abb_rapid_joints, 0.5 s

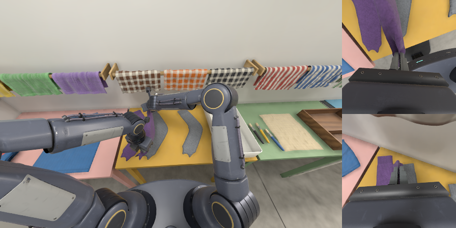R joints -22 55 16 83 -81 27 63, 613 123 137, 63 32 -71, 46 -89 0, 4. L joints -26 11 1 128 -23 52 15, 302 124 137, 0 0 -100, -46 -89 0, 3. Torso joints 479. Base. Head -3 49. Camera 51 -3 691, 66 -3 -75, -5 -100 0
T_ROB_R: MoveAbsJ [-22.1,54.6,16.1,82.9,-81.2,26.8,63.4], vmax, fine, tool0;
T_ROB_R: g_MoveTo 3.6;
T_ROB_L: MoveAbsJ [-25.8,10.9,0.5,128.3,-23.2,52.4,15.0], vmax, fine, tool0;
T_ROB_L: g_MoveTo 3.4;
Set_torso [479.5];
Set_base [0.0,0.0,0.0];
Set_head [-3.0,48.7];

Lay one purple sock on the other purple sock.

T_ROB_R: MoveAbsJ [-23.8,56.5,16.3,80.4,-80.4,28.1,63.3], vmax, fine, tool0;
T_ROB_R: g_MoveTo 1.8;
T_ROB_L: MoveAbsJ [-23.8,9.0,-0.7,129.1,-23.7,52.6,11.8], vmax, fine, tool0;
T_ROB_L: g_MoveTo 0.0;
Set_base [-0.1,0.2,0.0];
Set_head [-3.1,48.7];
